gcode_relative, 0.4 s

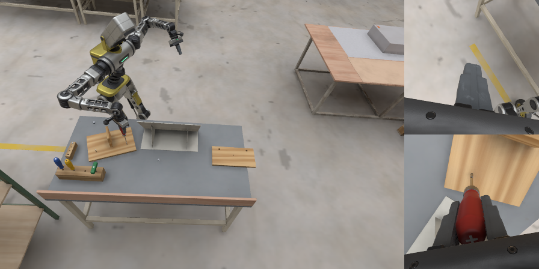R 355 -429 190, 0 0 -100, -95 30 0, 27. L 366 397 310, 54 -20 -82, -34 -94 0, 0. Base. Camera 1105 -1133 1437, -17 58 -79, 91 39 10

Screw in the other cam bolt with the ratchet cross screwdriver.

T1 G91 G1 X-1.3 Y1.0 Z-1.3 A0.0 B-0.2 C-50.3 S0.0
T2 G91 G1 X0.0 Y0.0 Z0.0 A0.0 B0.0 C0.0 S0.1
